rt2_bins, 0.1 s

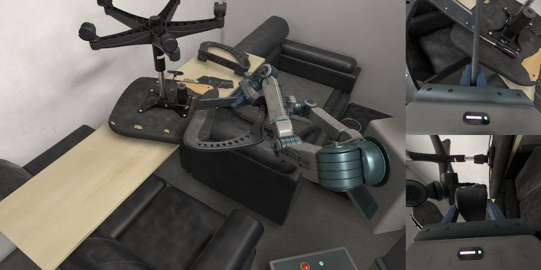R 711 160 927, 9 98 16, 10 15 -98, 64. L 726 331 959, 2 71 -71, 99 9 11, 11. Camera -366 684 1865, 70 -13 -70, -19 -98 0

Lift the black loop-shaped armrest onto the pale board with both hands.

0 125 131 121 124 124 129 131 124 131 119 123 123 129 255
